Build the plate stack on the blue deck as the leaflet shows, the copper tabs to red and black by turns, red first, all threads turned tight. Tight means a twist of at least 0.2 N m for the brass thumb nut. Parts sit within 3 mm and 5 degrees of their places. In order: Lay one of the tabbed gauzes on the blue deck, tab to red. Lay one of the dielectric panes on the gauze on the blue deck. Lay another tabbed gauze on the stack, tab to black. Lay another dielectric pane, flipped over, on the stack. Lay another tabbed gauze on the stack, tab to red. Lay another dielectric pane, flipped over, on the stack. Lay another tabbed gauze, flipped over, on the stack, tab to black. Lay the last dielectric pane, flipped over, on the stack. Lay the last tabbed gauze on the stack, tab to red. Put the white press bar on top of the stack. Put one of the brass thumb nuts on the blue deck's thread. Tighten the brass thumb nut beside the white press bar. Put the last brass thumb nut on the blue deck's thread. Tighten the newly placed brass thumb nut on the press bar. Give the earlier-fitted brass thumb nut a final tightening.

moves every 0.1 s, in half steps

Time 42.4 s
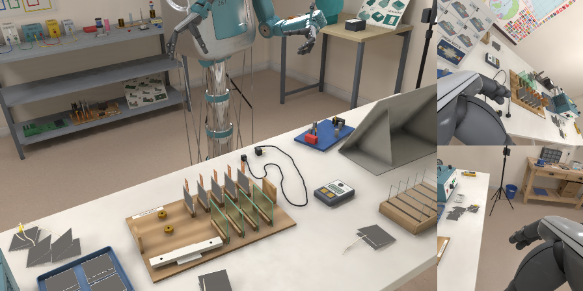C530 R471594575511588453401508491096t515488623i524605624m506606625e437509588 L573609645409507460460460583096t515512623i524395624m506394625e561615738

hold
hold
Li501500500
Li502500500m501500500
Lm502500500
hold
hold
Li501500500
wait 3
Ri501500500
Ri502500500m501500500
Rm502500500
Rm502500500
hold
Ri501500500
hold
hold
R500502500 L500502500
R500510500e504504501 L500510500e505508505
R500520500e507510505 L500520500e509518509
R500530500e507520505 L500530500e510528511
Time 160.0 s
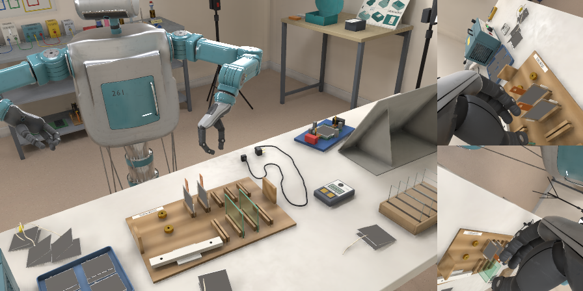C530 R374627485566543438547541578022t515529625i524565625m506566625e288608546 L491649504516596479581499559022t515471624i524434625m506434625e525611594

B512533481
L508504501500500502500 B516544474
B519551469
B521553467
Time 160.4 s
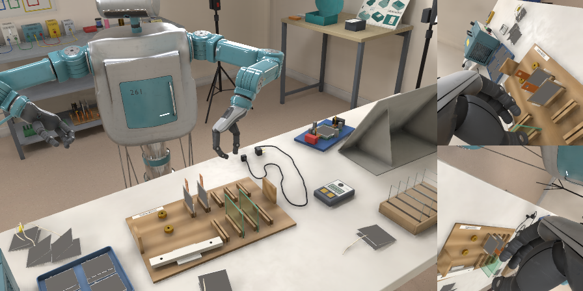C530 R384627487560543433553542574022t515529625i524565625m506566625e302608554 L503649496513597478586500552022t515471624i524434625m506434625e541611585

B520552469
B518547472
B514538476
B510527483
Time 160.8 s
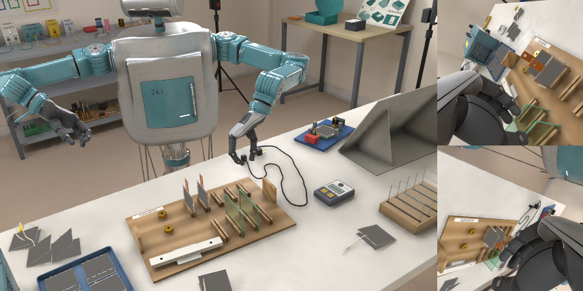C530 R394627487555543428558542570022t515529625i524565625m506566625e318608562 L513649488511597477589500545022t515471624i524434625m506435625e560611571

B505513492
hold
hold
hold
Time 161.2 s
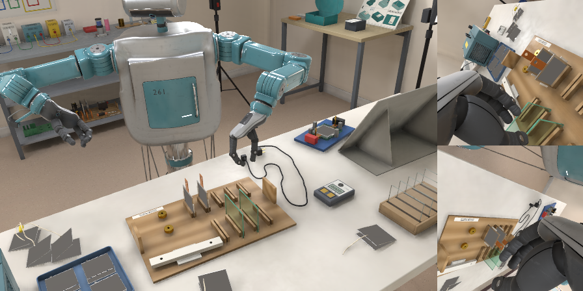C530 R394627487554543428559542569022t515529625i524565625m506566625e321608563 L514649487511597477590500544022t515471624i524434625m506434625e562611569

hold
hold
hold
hold
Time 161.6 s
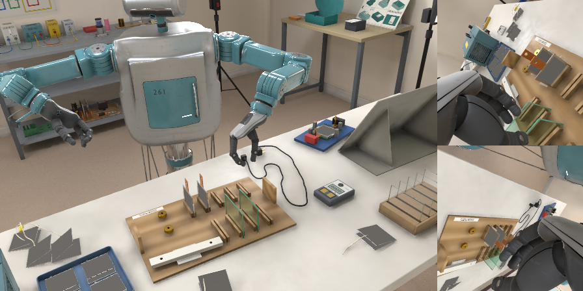C530 R395627487554543428559542569022t515529625i524565625m506566625e321608563 L514649486511597477590500544022t515471624i524434625m506434625e562611569

L497506496
L495514491
L487528482
L482536472
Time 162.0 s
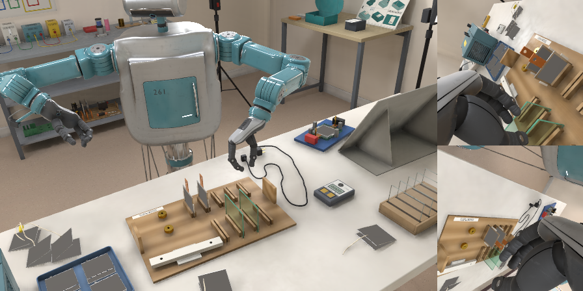C530 R395627487554543428559542569022t515529625i524565625m506566625e321608563 L512653484511597477590500544022t515471624i524434625m506434625e561612567

L479542469
L481540470
L486530478
L492518487
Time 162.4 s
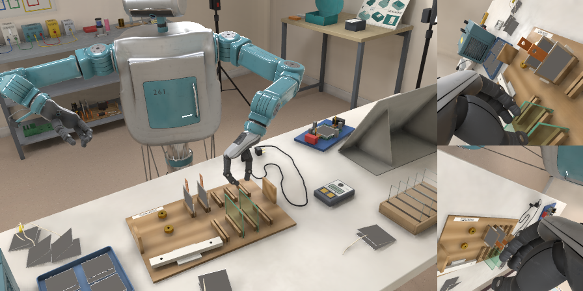C530 R395627487554543428559542569022t515529625i524565625m506566625e321608563 L509660479511597477590500544022t515471624i524434625m506434625e555616562

L495510495
hold
L500500500
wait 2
L502504498
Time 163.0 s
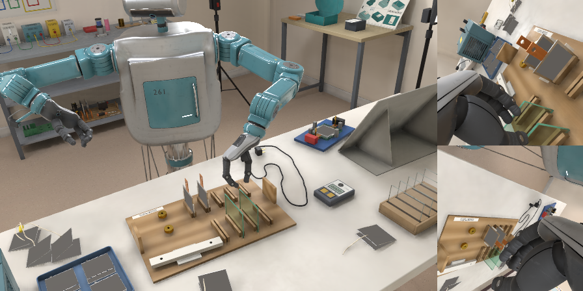C530 R395627487554543428559542569022t515529625i524565625m506566625e321608563 L508661478511597477590500544022t515471624i524434625m506434625e554617562

L501512496
L503522495
L505528493
L505530493
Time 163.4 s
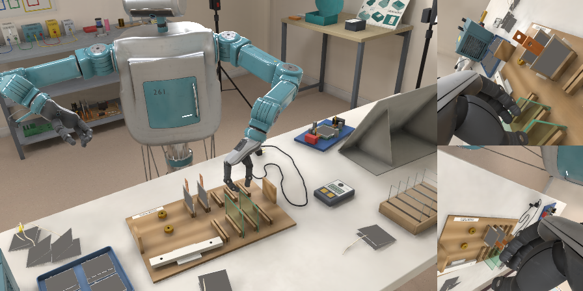C530 R395627487554543428559542569022t515529625i524565625m506566625e321608563 L509665477511597477590500544022t515471624i524434625m506434625e553619562

L503526493
L503524495
L501522496
L501516496
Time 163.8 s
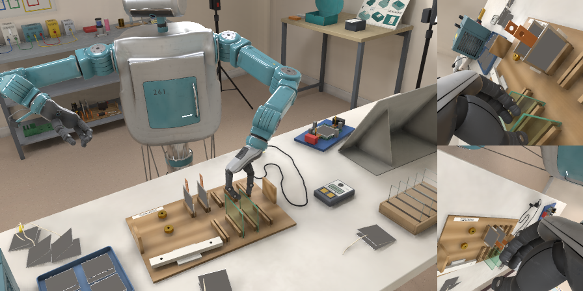C530 R395627487554543428559542569022t515529625i524565625m506566625e321608563 L510671476511597477590500544022t515471624i524434625m506434625e552621561

L501508496
hold
L500502500
Lt500497500i500503500m500503500
Lt500495500i500505500m500505500
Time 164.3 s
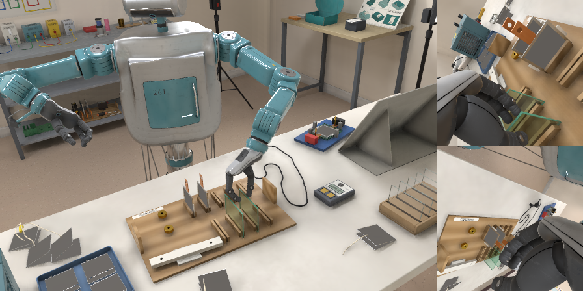C530 R395627487554543428559542569022t515529625i524565625m506566625e321608563 L510672475511597477590500544021t515471624i524435625m506435625e551622561

Li500505500m500505500
Lt500495500i500505500m500505500
Lt500496500i500505500m500505500
Lt500496500i500505500m500505500
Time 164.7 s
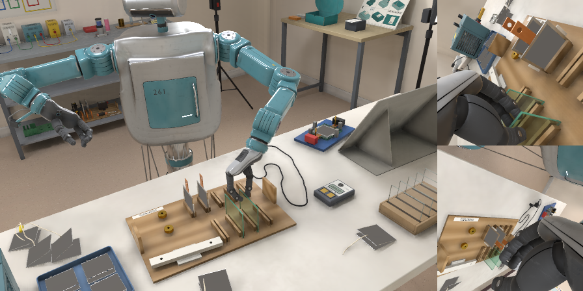C530 R395627487554543428559542569022t515529625i524565625m506566625e321608563 L510672475511597477590500544008t515465624i524441626m506442625e551622561

Lt500495500i500506500m500505500
Lt500495500i500506500m500505500
Lt500495500i500505500m500505500
Lt500496499i499502499m500502499
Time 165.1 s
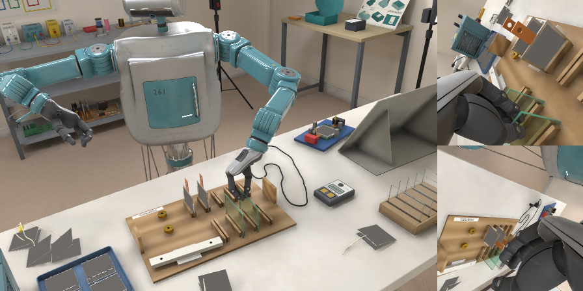C530 R395627487554543428559542569022t515529625i524565625m506566625e321608563 L510672475511597477590500544000t515462625i525447626m506447626e551622561

Lt501489496i498504498m500504497
Lt502482492i498507496m499506495
Lt502482492i498509496m499508495
Lt502482493i498510496m499509496
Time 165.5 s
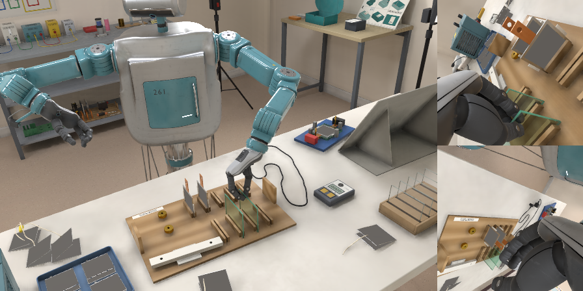C530 R395627487554543428559542569022t515529625i524565625m506566625e321608563 L510672475511597477590500544000t515460624i524447625m506447625e551622561

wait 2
L500496500
L500492500
L500484500
L500476500
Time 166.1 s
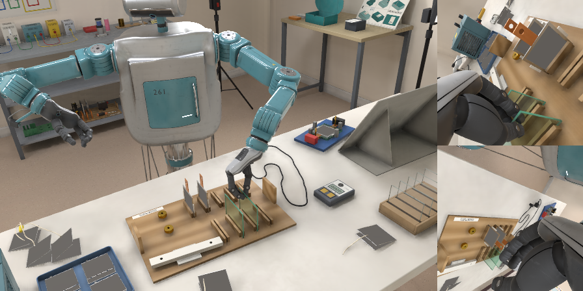C530 R395627487554543428559542569022t515529625i524565625m506566625e321608563 L510671475511597477590500544000t515460624i524447625m506447625e551621561

L500468500498502498500
L500462502497504496500e508474499
L501462504499508492500
L501464504496516488500
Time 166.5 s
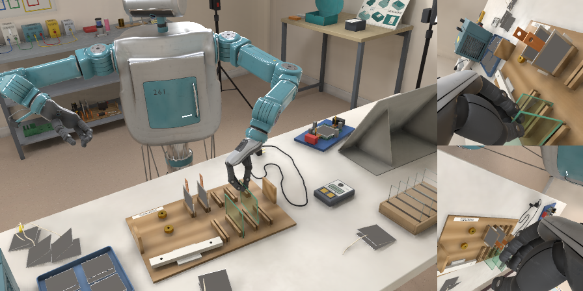C530 R395627487554543428559542569022t515529625i524565625m506566625e321608563 L510664475513596475591499542000t515460624i524448625m506447625e553616561

L501470506494524485500
L503474508493528481500
L505478509493528479500
L506480511493530479500
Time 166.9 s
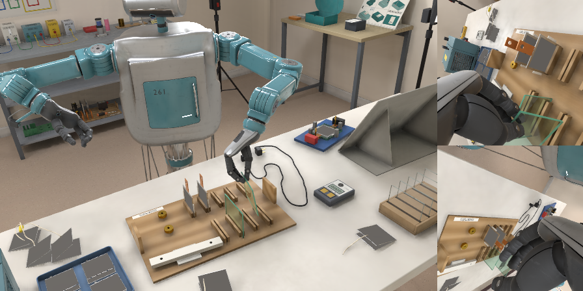C530 R395627487554543428559542569022t515529625i524565625m506566625e321608563 L511657477520592467596487523000t515460624i524448625m506447625e553613560

L508478511493530479500
L508480511493530479500
L508482511492530477500
L508480513492530477500
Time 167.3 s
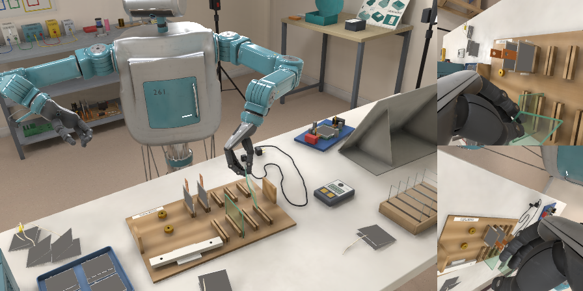C530 R395627487554543428559542569022t515529625i524565625m506566625e321608563 L513653479526586456596472502000t515460624i524448625m506447625e554610560

L508480513493530479500
L510482513493530479500
L510484515493530479500
L510484515492530477500
